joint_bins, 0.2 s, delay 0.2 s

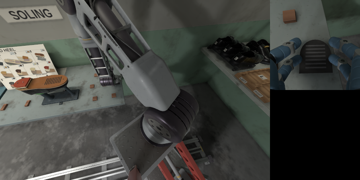R joints -11 50 133 43 -44 92, 759 -24 44, 55 -37 -75, -55 -83 1, 48, tips 18 -32 147, 18 33 147, -18 35 147, -18 -34 147. Torso joints 466. Base. Camera 241 148 644, 45 -33 -83, -60 -80 0

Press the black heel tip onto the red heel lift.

128 128 128 128 128 128 48 128 137 125 128 116 124 128 115 124 128 140 124 128 128 128 128
